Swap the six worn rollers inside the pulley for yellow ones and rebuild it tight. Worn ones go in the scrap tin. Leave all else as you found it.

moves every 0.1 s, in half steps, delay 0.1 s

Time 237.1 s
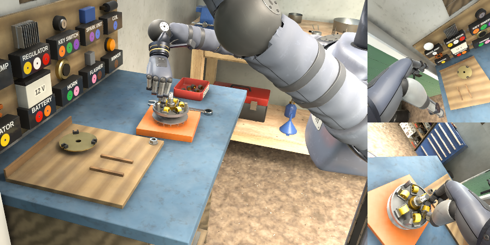C527 R488625517492599489519491402002t515533624i516557625m507544563r490542556l478541551e554593575 L468535450500600500600500492096t515512623i521394624m504394625r487393622l472396602e522533390

R500500498
R500500500500500500500
hold
Rt501509498i501491497m500501500r500501500l500501500
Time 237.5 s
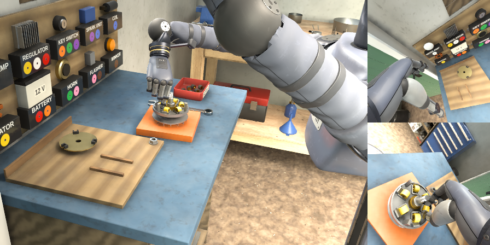C527 R488625517490599497520499402002t515533624i516557625m507544563r490542556l478541551e553591575 L468535450500600500600500492096t515512623i521394624m504394625r487393622l472396602e522533390

R500500500500498500500t500503499i500497499m500501500
Rt500499500i500501500m500499500r500499500l500499500
R500498500t500498500i500502500m500499500r500499500l500499500
R502496500500502500500t500497500i500503500
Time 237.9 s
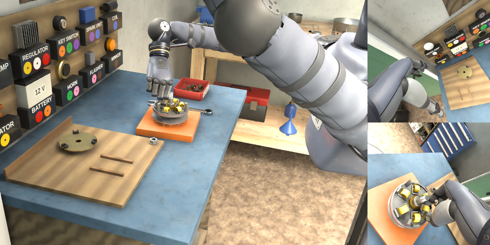C527 R488625516490599497521499402005t515532624i516559625m507544563r490542556l478541551e553591574 L468535450500600500600500492096t515512623i521394624m504394625r487393622l472396602e522533390

R502486500
R500476500t500499500i499503500m500500502r500500501l501500501
R500472498t500501500r500499502l501498503
R500474498m500499507r500499505l501499505
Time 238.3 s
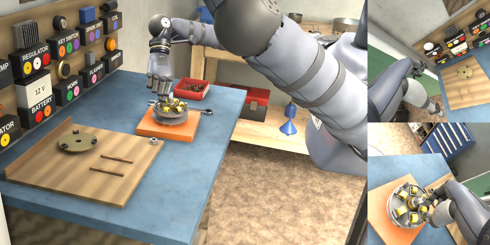C527 R488622517490599497520499402008t515529624i516561625m507544564r490541556l478541551e553590575 L468535450500600500600500492096t515512623i521394624m504394625r487393622l472396602e522533390

R500484500i500501500m500499505l500499503
Rl500500502
Rm500500502r500500502l500500502
Rm500500502r500500502
R498498498t500496500i499504500m500500502r500500502l501500502
R490488490500508498500t500487500i499512500m499500502r500500502l501500502
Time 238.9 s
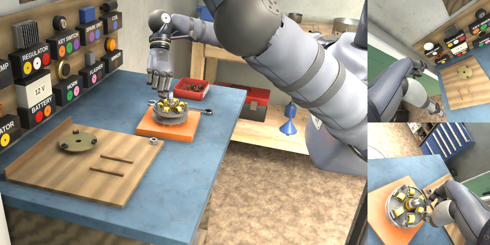C527 R488619516490599497520499402007t515530624i515563625m507543571r490540563l478539557e552589574 L468535450500600500600500492096t515512623i521394624m504394625r487393622l472396602e522533390

R478478480502520496500t500487500i500512500m499500502r500500502
R460482464502534492500m500500502r500500502l500500502
R444490450500548488500m500501502l500500501
R432500440498556488500i500501500e464486460
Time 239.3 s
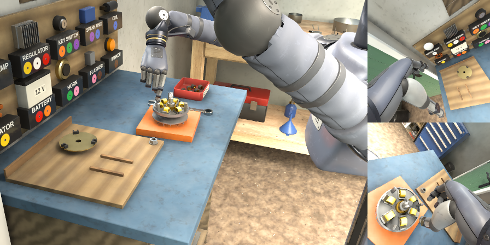C527 R483616512493600499507500400026t515518624i515576626m506543573r490540565l479539559e549587571 L468535450500600500600500492096t515512623i521394624m504394625r487393622l472396602e522533390

R428506436496560488500e460486454
R426510436496562488500e464488452
R428514438494564488500
R428518438492564488500
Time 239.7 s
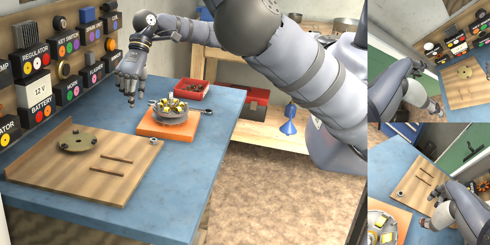C527 R469617499503600498464499407028t515517624i515577626m506544574r490540566l479539560e540584561 L468535450500600500600500492096t515512623i521394624m504394625r487393622l472396602e522533390

R426522438492562490500
R426526438490562492500
R430530440488562492500
R434534444488558494500
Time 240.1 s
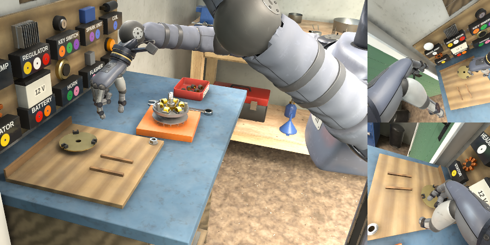C527 R453621486509599489426499433028t515517624i515577626m506544574r490540566l479539560e533584548 L468535450500600500600500492096t515512623i521394624m504394625r487393622l472396602e522533390

R442536448490554496500
R456538460492540498500e484504450
R472534476494526500500
R486520490
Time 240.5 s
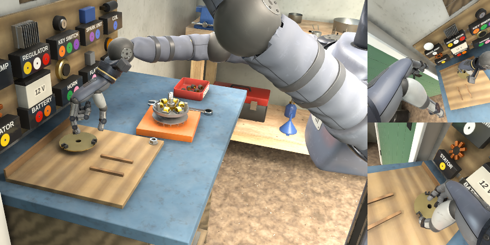C527 R441628475508597478407499464028t515517624i515577626m506544574r490540566l479539560e528585535 L468535450500600500600500492096t515512623i521394624m504394625r487393622l472396602e522533390

R496508498500504500500
hold
hold
hold
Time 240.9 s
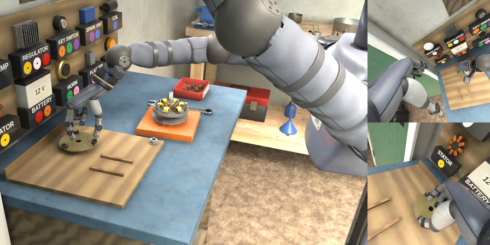C527 R439631473506597477405499470028t515517624i515577626m506544574r490540566l479539560e528586533 L468535450500600500600500492096t515512623i521394624m504394625r487393622l472396602e523534390

hold
Rt500498501i500503500m500500501
Rt500486501i500517498m499503511r500500506l500500501
Rt500468496i502534493m498527534r499507527l501500515
Rt501457486i505540487m498564537r495544547l497520540
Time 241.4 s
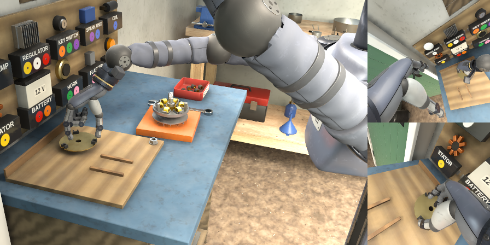C527 R439631473506597477405499470044t514508625i515588625m505545583r491540570l479539561e528586533 L468535450500600500600500492096t515512623i521394624m504394625r487393622l472396602e523534390

Rt501465484i504533485m499577519r492578534l492562538
Rt498480486i504520488m500554499r499574510l489582506
Rt500492493m500523494r504546490l493561483
Rt500496496m500510495r504519491l499526481
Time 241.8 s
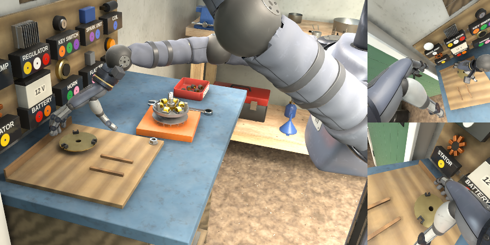C527 R439631473506597477405499470096t514466609i520628608m504623611r485618611l469610597e528586533 L468535450500600500600500492096t515512623i521394624m504394625r487393622l472396602e523534390

Rr502508495l501507492
R500506498500502502500t500504504i500494505m500497504r501498503l502498502
R498516498498504502500m500496504l501498503
R498526498498504500500m500496504r500496504
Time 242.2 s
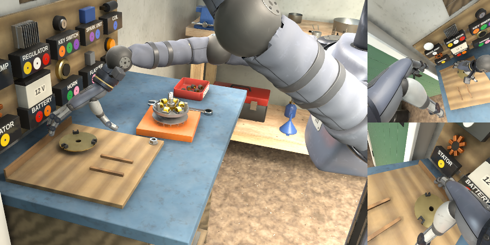C527 R439632473505597477404498470096t515466609i521627610m504627611r487628607l470622587e528586533 L468535450500600500600500492096t515512623i521394624m504394625r487393622l472396602e523534390

R498530500t500502501m500499500l501499502
R500526500t500507504i500496502m500498501
R500518500t500501500i500499500m500499500
R502510500t500504502i500497502m500498502
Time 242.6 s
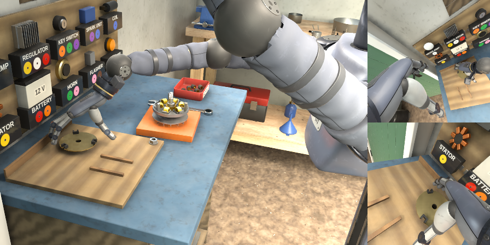C527 R439637473505597476404498472096t515472613i521622613m504624613r487625610l471620589e528589533 L468535450500600500600500492096t515512623i521394624m504394625r487393622l472396602e523534390

R502506500t500497499i500502499m500501500
Rm500501500
hold
hold
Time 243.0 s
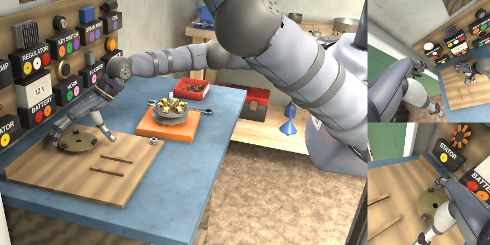C527 R439639473505597476404498472096t515470612i521623612m504624614r487625610l471620589e528590533 L468535450500600500600500492096t515512623i521394624m504394625r487393622l472396602e523534390

Rt487505503m500495505r499496505
Rt488516508
Rt488522508m500495505r499495505
Rt493520506m500495505r500493505
Rt498527506m500495505r500492505
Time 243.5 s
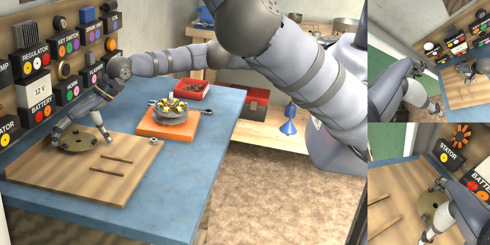C527 R439639473505597476404498472096t502483619i521624612m504620619r486621615l471620589e528590533 L468535450500600500600500492096t515512623i521394624m504394625r487393622l472396602e523534390

Rt502531505m500493504r501492504
Rt504530503m500495503r501493503
Rt499529500m500494502r501491504
Rt497529499m500489504r501487505
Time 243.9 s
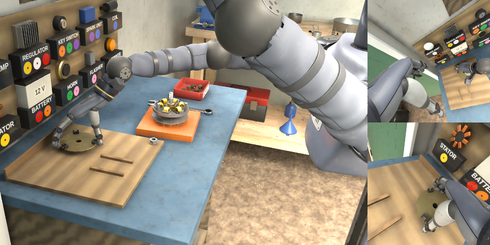C527 R439638473505597476404498472096t501507625i521624612m504617623r487616618l471620589e528590533 L468535450500600500600500492096t515512623i521394624m504394625r487393622l472396602e523534390

Rm500486504r502486505
hold
Rm500485503
R500500500t500527500
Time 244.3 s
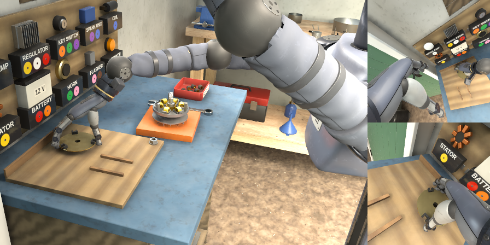C527 R439638473505597476404498472096t498509625i521624612m504617623r487618618l471620589e528590533 L468535450500600500600500492096t515512623i521394624m504394625r487393622l472396602e523534390

R500498500
R500494500
R504484504
R512472508500502500500
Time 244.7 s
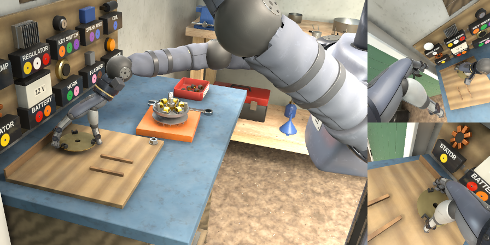C527 R439638473505597476404498472096t498507624i521624612m504617623r487617618l471620589e528590533 L468535450500600500600500492096t515512623i521394624m504394625r487393622l472396602e523534390

R530462522500504500500
R552456534500506500500m500504499
R572452548500508500500e536462598
R568460544500506500500e538470584
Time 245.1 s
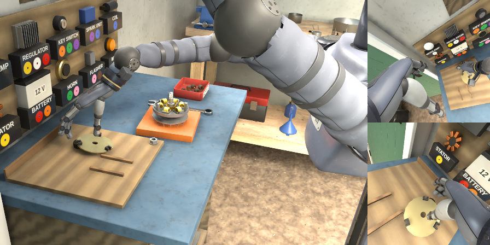C527 R445631477505597476403498474064t498535625i521624612m504605626r488604623l471620589e531586543 L468535450500600500600500492096t515512623i521394624m504394625r487393622l472396602e523534390

R538478526e522486544
hold
R498504496500500498500
R498500498
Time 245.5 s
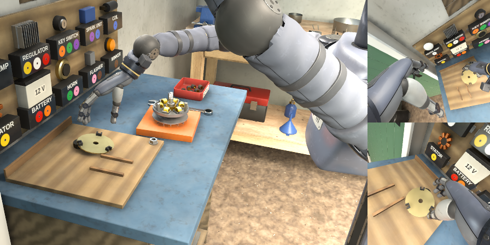C527 R454625483503597476403498477066t498536624i521624612m504611625r488603623l471620589e536582554 L469535450500600500600500492096t515512623i521394624m504394625r487393622l472396602e522534390

hold
hold
Rt500497500i499499501m500498501
Rt504485502i498494505m499480499r500487501l500497503
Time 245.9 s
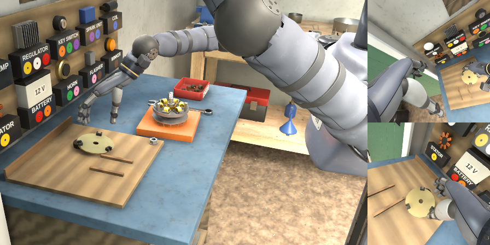C527 R454625483504597476403498477066t498536624i521624612m504611625r488603623l471620589e536582554 L468535450500600500600500492096t515512623i521394624m504394625r487393622l472396602e522533390

Rt510469502i496488509m500450485r500460493l501476515
R500500498t512461499i495484510m502441461r501441465l505436509
Rt512467496m502460458r501456447l508426476
Rm502485472r502482456l506450458
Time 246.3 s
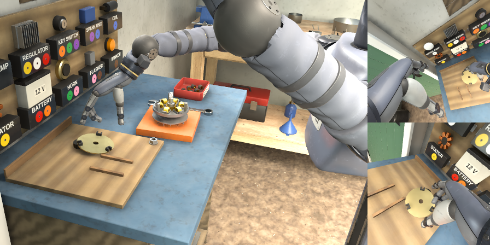C527 R454626483504597476403498477064t508507627i517613621m504559607r488558612l472588605e536582554 L468535450500600500600500492096t515512623i521394624m504394625r487393622l472396602e522533390

Rr501498479l503485465
Rm500498493
Rt500504501i500498501m500499495r500500497l501501494
R500498502t500516502i500490502
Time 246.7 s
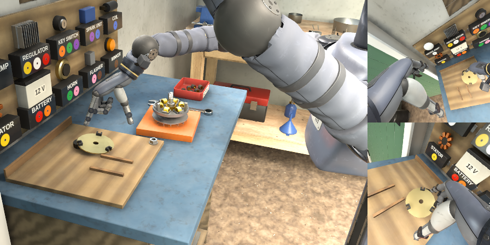C527 R454626483504597476403498477072t515488623i515606624m506544578r490540568l479539562e536582554 L468535450500600500600500492096t515512623i521394624m504394625r487393622l472396602e522533390

R498496502502502500500t500516499i500489501r500500499l500500499
R496498502504504500500t500513495i500488499
R496500502506504502500t500510489i500488492
R494502504506504502500t501511485i501486483
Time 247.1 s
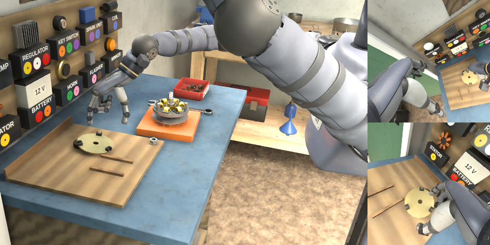C527 R453625483504597477402499479048t515505622i515593625m506543575r490540566l479539560e536581554 L468535450500600500600500492096t515512623i521394624m504394625r487393622l472396602e522533390

R492504504506506500500t501511488i501489485
R490506504508508500500t501512493i501491491
R490506504508508502500t501507498i500496498
R488510504510508502500t501505498i501493498m500500498r500500499l500500499
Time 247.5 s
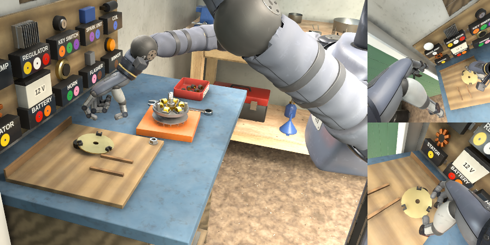C527 R451626484502598482402499483025t516519607i516576608m506543575r490540566l479539560e535580552 L468535450500600500600500492096t515512623i521394624m504394625r487393622l472396602e522533390

R488512506510508500500t500501499i500495500m500500499r500500501l501500500
R488514506510508500500r500500501
R488514506510508500500i500499501m500500501
R488512506510508500500t500502500i500496499m500501500r500500499
